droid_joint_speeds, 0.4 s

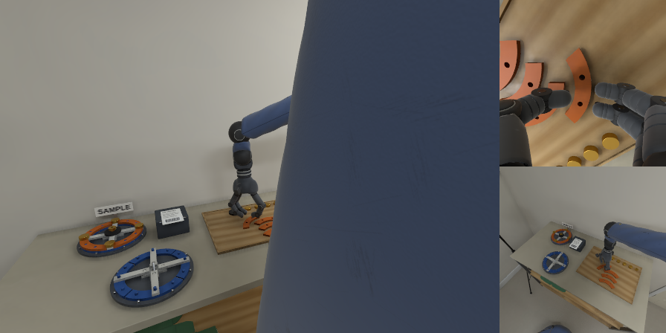R joints 95 31 -118 88 -69 7 117, 808 -228 33, -8 -5 -100, 86 50 -9, 29, tips 0 -27 159, 15 25 160, -15 25 160. Torso joints 821. Base. Camera 64 229 491, 82 -51 -26, -53 -85 -1

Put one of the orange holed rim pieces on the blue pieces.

[-0.02, 0.00, 0.00, -0.02, 0.01, -0.01, -0.01, 0.81, 0.000, 0.000, 0.000, 0.000, 0.000, 0.000, 0.000, 0.000, 0.000, 0.000, 0.000, 0.000, 0.000]
